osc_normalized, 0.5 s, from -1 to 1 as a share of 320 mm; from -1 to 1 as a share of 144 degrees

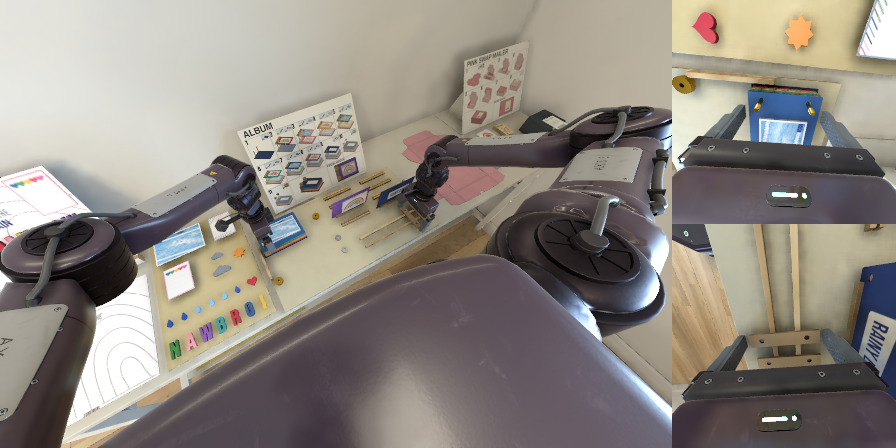R 363 -504 28, 0 1 -100, 100 -1 0, 110. L 541 -22 52, 0 0 -100, 100 -1 0, 109. Base. Head -31 58. Camera 115 -39 700, 45 -27 -85, -51 -86 0

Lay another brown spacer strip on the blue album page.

[0.000, -0.002, 0.017, 0.000, 0.001, 0.000, -0.60, 0.000, 0.001, 0.014, 0.000, 0.000, 0.000, -1.00, 0.000, 0.000, 0.000, 0.000, 0.000]
